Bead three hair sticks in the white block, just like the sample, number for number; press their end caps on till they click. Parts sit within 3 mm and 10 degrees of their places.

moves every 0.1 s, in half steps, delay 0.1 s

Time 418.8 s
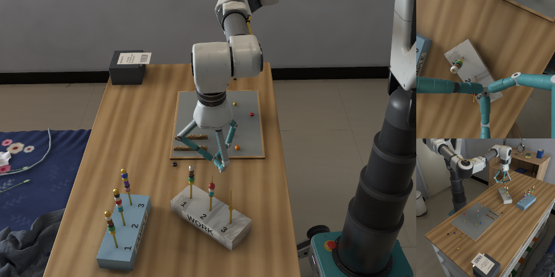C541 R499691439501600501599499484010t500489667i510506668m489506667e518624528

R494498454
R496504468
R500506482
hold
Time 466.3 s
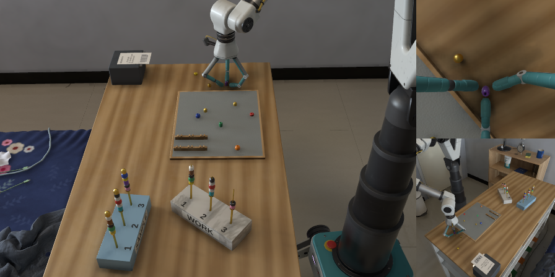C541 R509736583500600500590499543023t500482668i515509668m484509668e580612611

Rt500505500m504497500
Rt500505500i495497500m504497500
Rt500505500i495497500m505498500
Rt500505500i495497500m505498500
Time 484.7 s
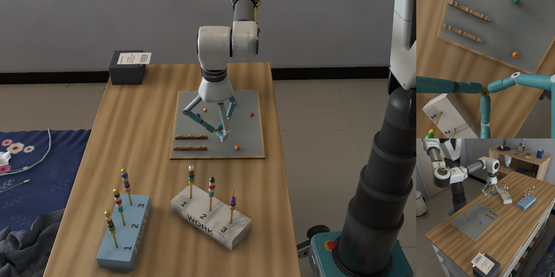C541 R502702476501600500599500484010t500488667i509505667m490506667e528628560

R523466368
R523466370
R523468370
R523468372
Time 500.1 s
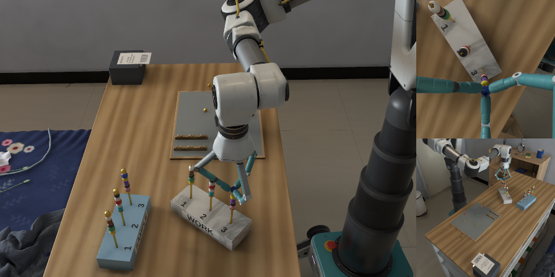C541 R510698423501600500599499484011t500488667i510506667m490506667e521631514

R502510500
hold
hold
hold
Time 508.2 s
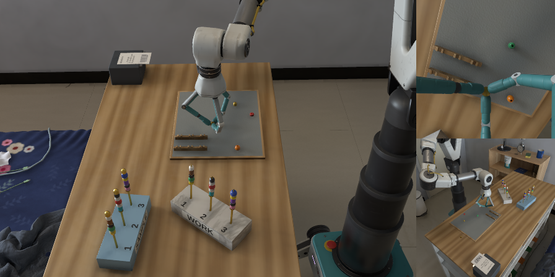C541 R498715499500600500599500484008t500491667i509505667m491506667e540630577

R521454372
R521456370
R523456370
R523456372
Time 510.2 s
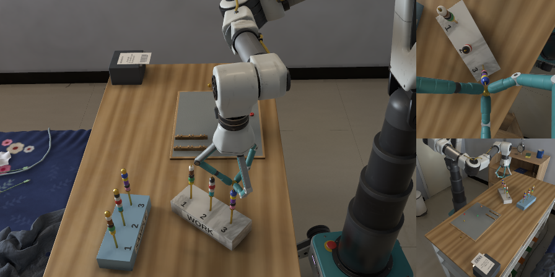C541 R510692422501600500599499484008t500491667i509505667m491506667e519628513

R502502500
R502506500
R500510500
R500510500
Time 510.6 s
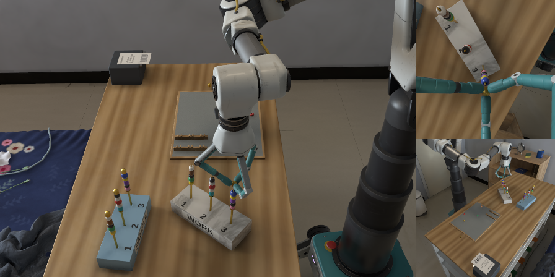C541 R510693423501600500599499484008t500490668i509505667m491506667e520628514

R500512500
R502510500
R502508500
R502506498
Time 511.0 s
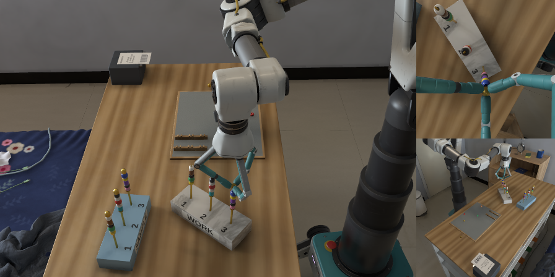C541 R510695423501600500599499484008t500490668i509505667m491506667e520629514

R502506498
R502506498
hold
hold
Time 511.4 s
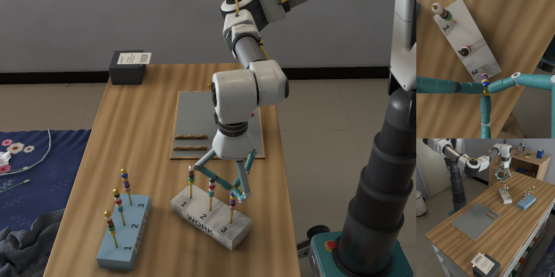C541 R510696423501600500599499484008t500490668i509505667m491506667e520630514

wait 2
R500498498
R500500498
R498502498t500503498i496499498m503497498
R498502498
R496504498
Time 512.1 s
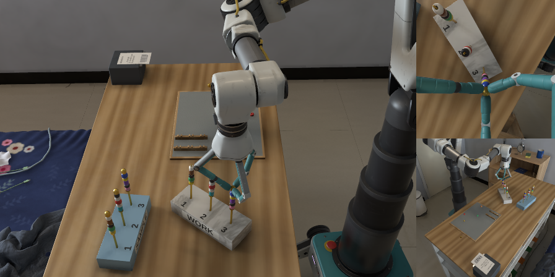C541 R509697423501600500599499484008t500491668i509506667m490506667e520630514

R496504498
R496504498
R496504498
R494502498
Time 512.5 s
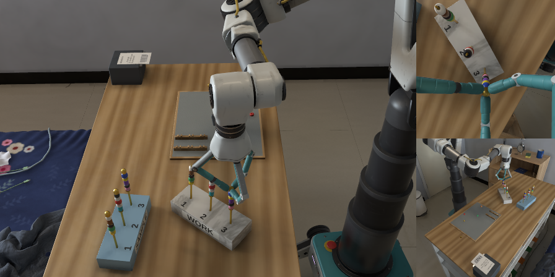C541 R508697423501600500599499484007t500491667i509506667m490505666e520630513

R490502498
R488502496
hold
R500500498
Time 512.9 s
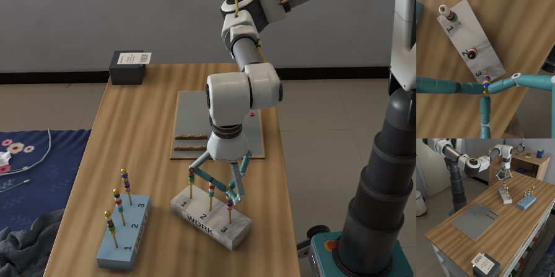C541 R506697422501600500599499484008t500491667i509506666m490505666e520630513

R508500500
R514500502
R516500500
R514500500i497497499m504499499
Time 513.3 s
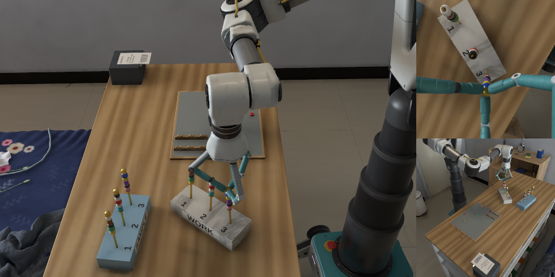C541 R507697423500600500599500484008t500491667i509506666m490505666e520630513

hold
hold
hold
Rt500502499i497498499
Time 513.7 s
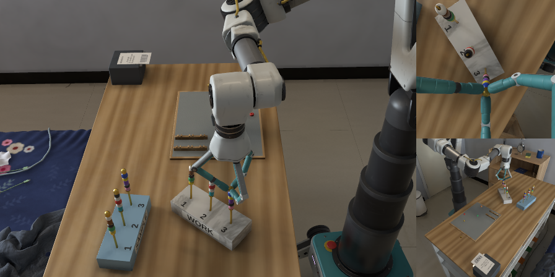C541 R508697423500600500599500484008t500491667i509505667m491506666e520630514

Rt500501500i499499500m501499500
Rt500499500i501500500m499500500
Ri501501500m499501500
Rt500498500i502501500m498501500
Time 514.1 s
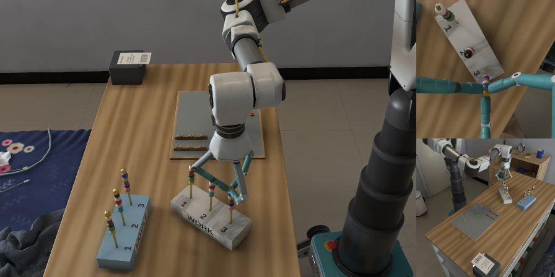C541 R508697423501600500599500484010t500490667i510506667m489506667e520630514

Rt500497500i502501500m498501500
Rt500495500i504502500m496502500
Rt500494500i504503500m496502500
Rt500495500
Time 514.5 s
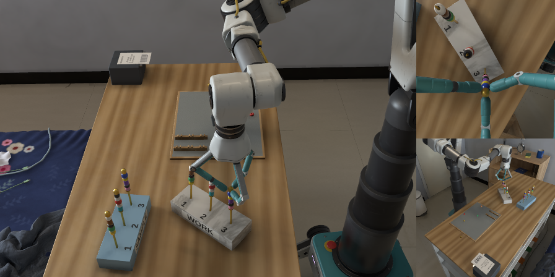C541 R508698423501600500599499484019t500484667i514508667m486508667e520630514

Ri502501500m499501501
hold
R502496498
R502494498
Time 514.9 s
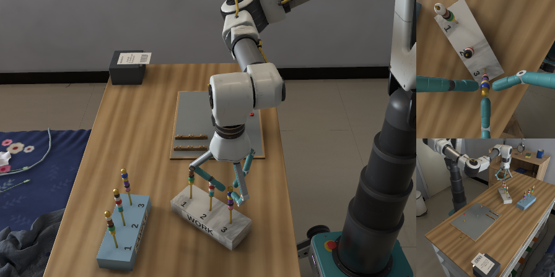C541 R508698423501600500599499484023t500482667i516509667m485509668e520630514

R502492498
hold
hold
hold
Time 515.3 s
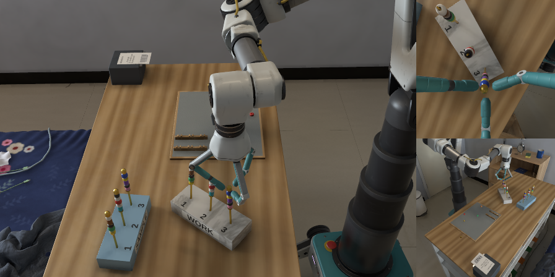C541 R508697423501600500599499484023t500482667i516509667m485509668e520630514

R500504500
R498506502
R498506502
hold
hold
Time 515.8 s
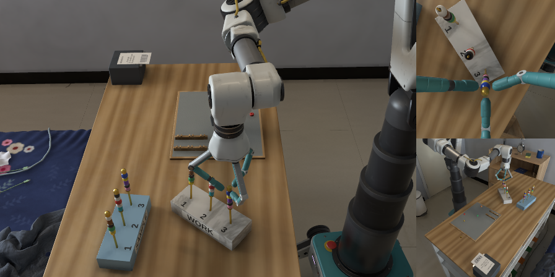C541 R508698423501600500599499484023t500482667i516509667m485509668e520630514

hold
Rt500505500i496498500m504497500
hold
Rt500505500i496498500m504497500
Rt500505500i496498500m504497500
Rt500505500i496498500m504498500
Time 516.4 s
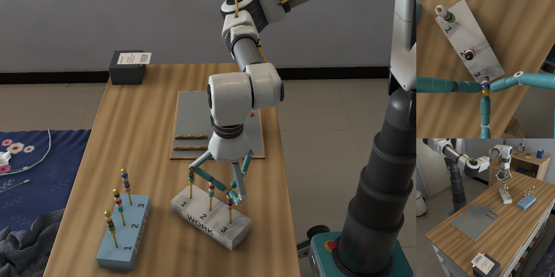C541 R508698423501600500599499484013t500487667i512507667m489506668e520630514

Rt500505500i496498500m505498500
Rt500501499i499499499m502499499
Rt500503497i496497497m504497496
R502500498m504497496
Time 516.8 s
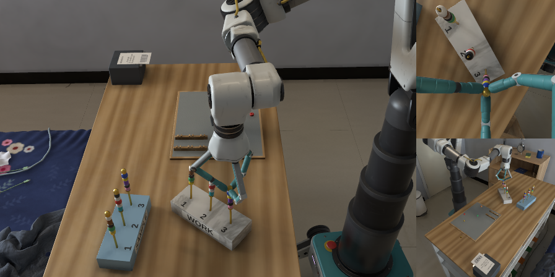C541 R508698423501600500599499484009t500490668i510506668m491505668e520630514

hold
R500500498i496498498m503498499
R496500496
R494500494
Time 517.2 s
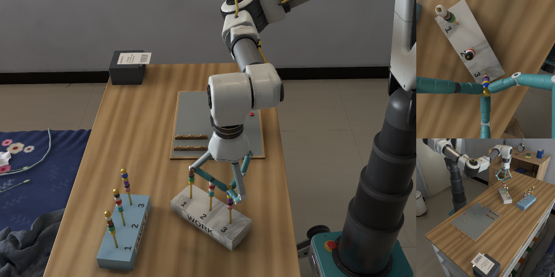C541 R507698423501600500599499484008t500490667i510505667m491505667e520630514

R492498494
R496498494
R504498496
R512500498
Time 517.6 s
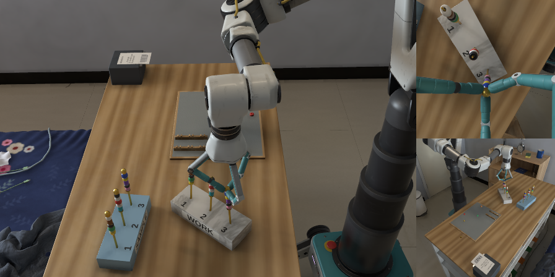C541 R506698422501600500599499484008t500490667i510506667m491505667e520630513

R516500500
R514500500
R510498500
hold
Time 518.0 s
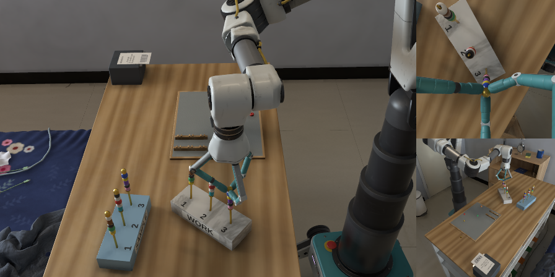C541 R508698423500600500599500484007t500490667i510506667m491505667e520630513

hold
hold
R502500498
hold
R504500496
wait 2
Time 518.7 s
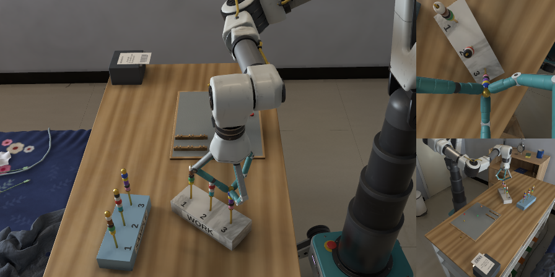C541 R508698422501600500599499484007t500490666i510506667m491505667e520631513

hold
Rt500501500i497499499
Ri499500500m501499500
Rt500499500i501500500m499500500
Ri501501500m499501500
Rt500498500i502501500m498501500
Rt500497500i502501500m498501500
Rt500494500i505503500m495503500
Rt500494500i504502500m495503500
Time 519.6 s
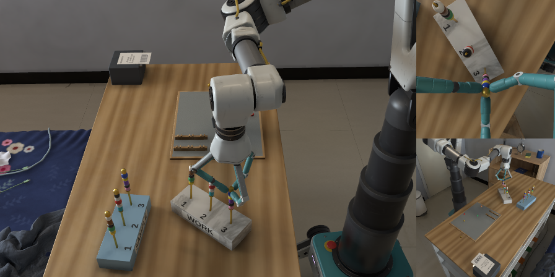C541 R508698422501600500599499484015t500486667i513508667m488507667e521631513

hold
hold
hold
R502492498
R502488498
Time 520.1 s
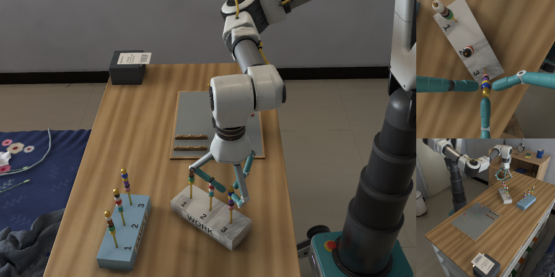C541 R508698422501600500599499484023t500482667i516509667m484509668e520631513

R502488498
hold
R502496500
Rt500500501
hold
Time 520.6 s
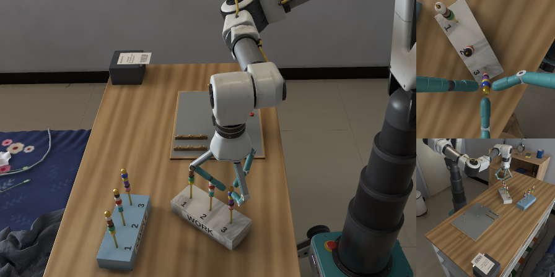C541 R508697423501600500599499484023t500482667i516509667m484509668e520630513

R502494500
R502476508
R504458524
R506454560
R508466594
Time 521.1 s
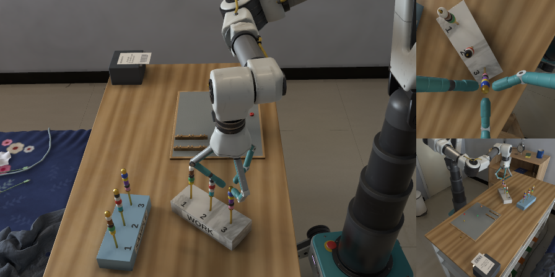C541 R509693425500600500599500484023t500482668i516509667m484509668e519628517

R509480620
R509492630
R509500634
R509506632
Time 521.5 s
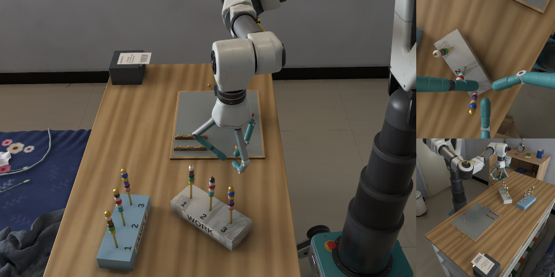C541 R510689445500600499599500484023t500482668i516509667m484509668e521628539

R511512632
R511518630
R511526628
R509534628
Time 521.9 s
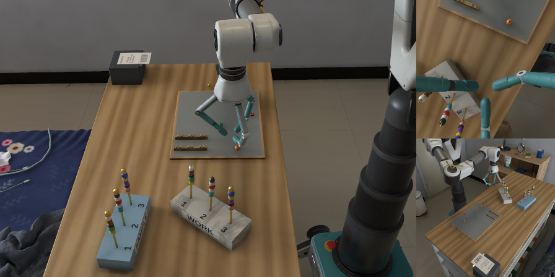C541 R511692469500600499599500484023t500482668i516509667m484509668e529628561

R509542626
R508546624
R508548622
R508550622
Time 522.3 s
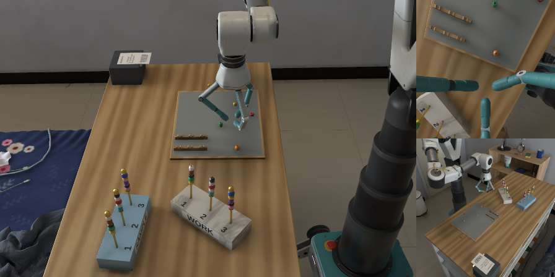C541 R512699491501600500599499484023t500482668i516509667m484509668e541627580

R508552622
R508552622
R510552622
R508550622
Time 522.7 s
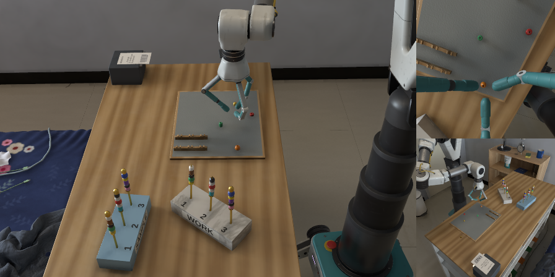C541 R513709512501600500599499484023t500482668i516509667m484509668e555624595

R509550624
R508550622
R508548616
R508544604
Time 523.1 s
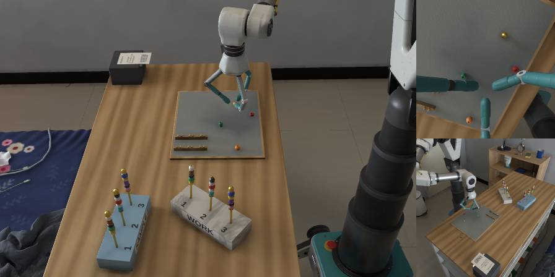C541 R514718534501600500599499484023t500482668i516509667m484509668e569619605

R506536584
R504530564
R504530542
R504530528e508494504
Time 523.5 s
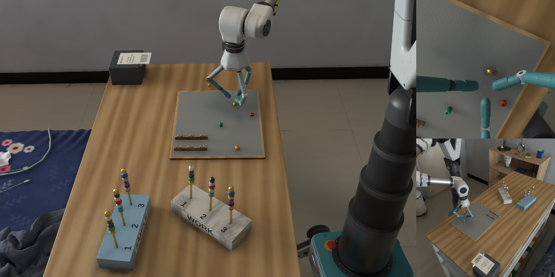C541 R515725549501600500599499484023t500482668i516509667m484509668e575616608

R504522514
hold
hold
hold
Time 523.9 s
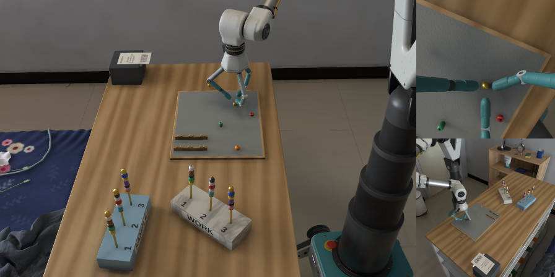C541 R515729552501600500599499484023t500482668i516509667m484509668e575616608

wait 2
R502508496
R502520496
R502528496
R502526498
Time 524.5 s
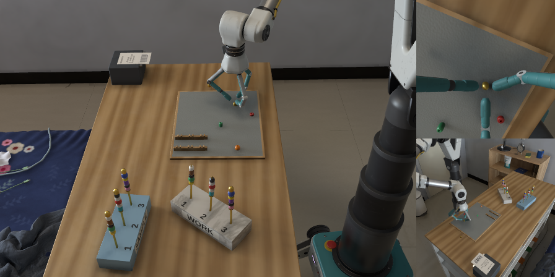C541 R515731551501600500599499484023t500482668i516509667m484509668e574617608

R502518498
hold
hold
hold
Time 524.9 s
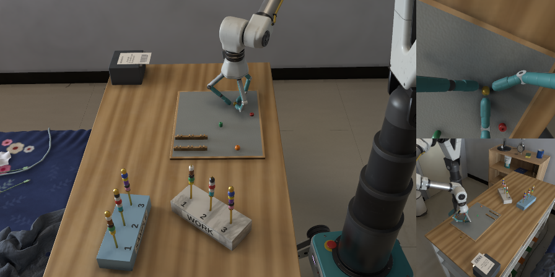C541 R515734551501600500599499484023t500482668i516509667m484509668e574619607

Rt500503500i498499501m502499500
Rt500505500i496498501m504498500
Rt500505500i496498500m504498500
Rt500505500i495497500m504497500
Rt500505500i495497500m504497500
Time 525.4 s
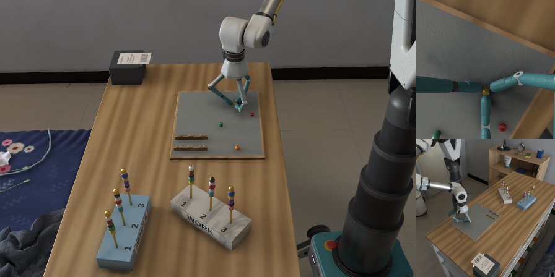C541 R515734551501600500599499484013t500488668i511507668m488507667e574619607

Rt500505500m504497500
Rt500501499i499499499m501500499
Rt500503497i497498497m503499497
Rt500504497i495497496m505498497
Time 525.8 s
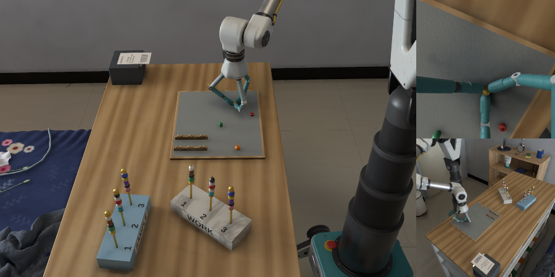C541 R515734551501600500599499484009t500490668i510505668m490506667e574619607

R502494498m504497498
R500488496
R496472480
R492456460i496498498m504498498
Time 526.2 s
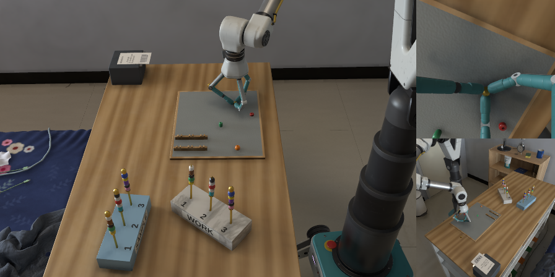C541 R515733550501600500599500484007t500491667i509505667m490505667e574618607

R482446426
R476446400
R470450380
R468452376
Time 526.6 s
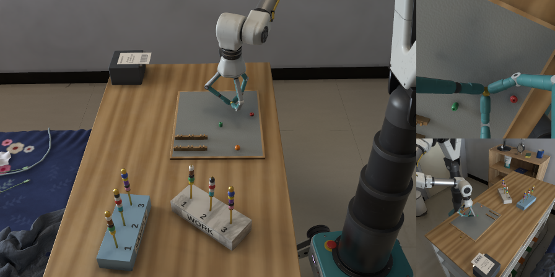C541 R511724536500600500599500484007t500491667i509506667m490505667e566622602

R467452374e420526440
R467452374
R467450374
R467452374
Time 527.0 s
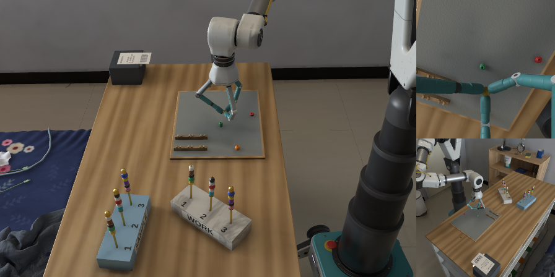C541 R505716514501600500599499484007t500491667i509506667m490505667e551626591

R467452374
R467452374
R467450374
R467450376
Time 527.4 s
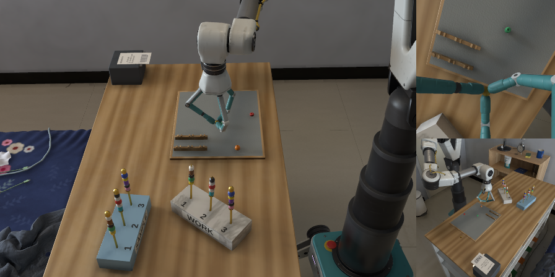C541 R499708493501600500599499484007t500491667i509506667m490505667e538629575

R469452376
R467452376
R467452374
R467452374
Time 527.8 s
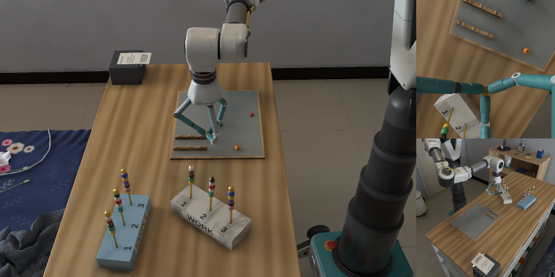C541 R493700471501600500599499484007t500491667i509506667m490505667e527629556

R470454378
R472456386
R478464404
R482472422
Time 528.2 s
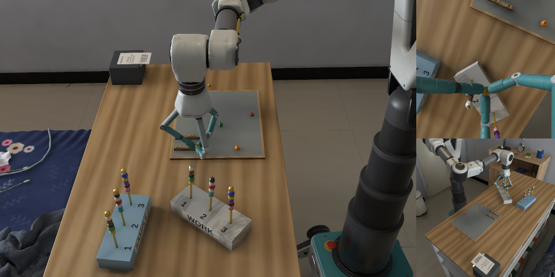C541 R487693451501600500599499484007t500491667i509506667m490505667e520626536

R488488444e488486450
R492498460t500502499m505499497
R496504478
hold
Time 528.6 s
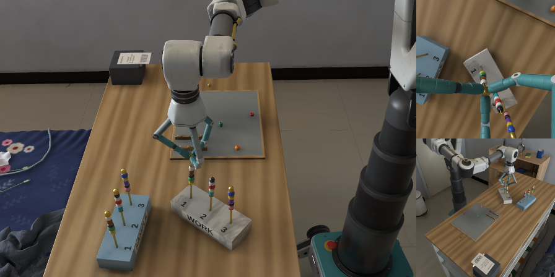C541 R485692443501600500599499484007t500491667i509505667m491506667e518624529

hold
hold
R504500498
R502504498
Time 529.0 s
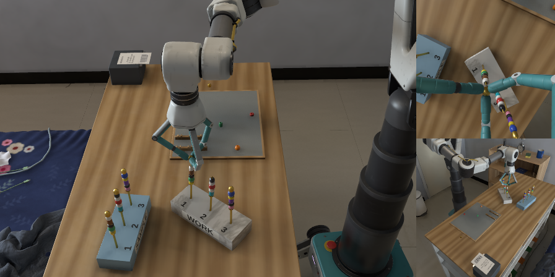C541 R485692443501600500599499484007t500491667i510505667m491506666e518624529

R502508500
R500510500
R502512500
R502510500
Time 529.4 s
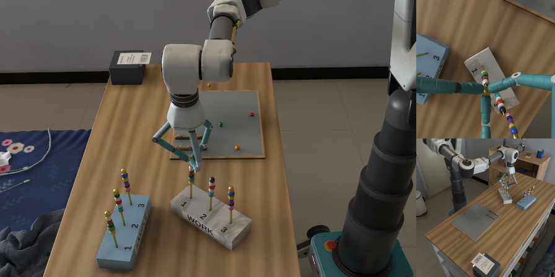C541 R485694443501600500599499484007t500491667i510505667m491506666e518625529

R502510498
R502508498
R502508498
R502506498
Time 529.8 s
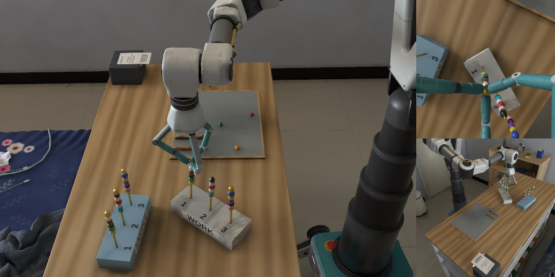C541 R485696443501600500599499484007t500491667i510505667m491506666e519626529

Ri495499498m503498499
hold
hold
hold
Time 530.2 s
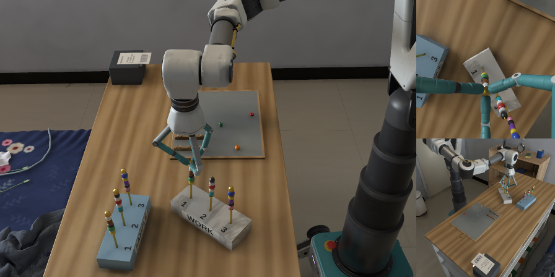C541 R485696443501600500599499484008t500491667i509506667m491505667e519626529

R500500498
R498500498
R496502498
R496502498
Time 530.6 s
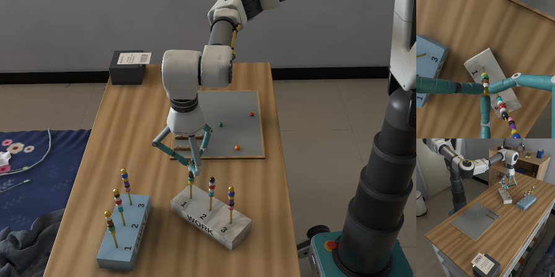C541 R484697443501600500599499484008t500491667i509506667m491505667e519626528

R496502498i495497498m504498498
R496504498
R496504498
R496504498
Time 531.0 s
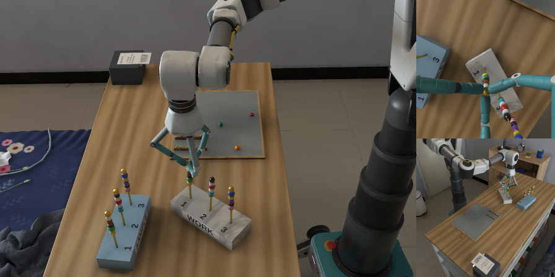C541 R483697443500600500599499484007t500491667i509506667m491505666e519626528

R494504498
R492504498
R490504498
R490504498
